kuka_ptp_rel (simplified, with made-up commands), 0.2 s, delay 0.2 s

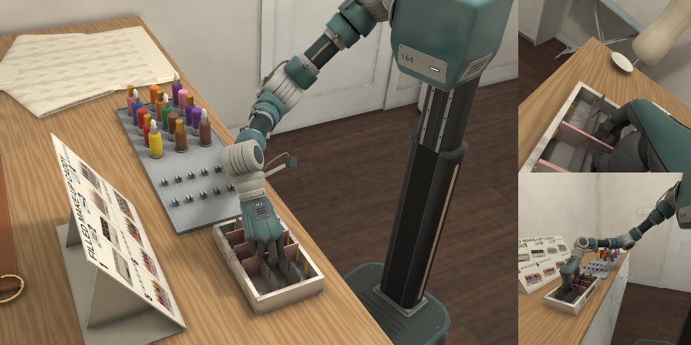R joints 42 19 -48 75 67 -63 -38, 569 33 54, -3 6 -100, 33 94 4, 13, tips 15 32 125, 23 60 126, 6 60 125, -10 41 59, -22 41 53. Torso joints 818. Base. Camera 1141 660 913, -52 -61 -60, -77 64 2

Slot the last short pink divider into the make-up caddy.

GRIP(14.6)
SET_ring({ring_x 0.0, ring_y -0.1, ring_z 1.9})
SET_little({little_x 0.2, little_y 0.5, little_z 1.4})
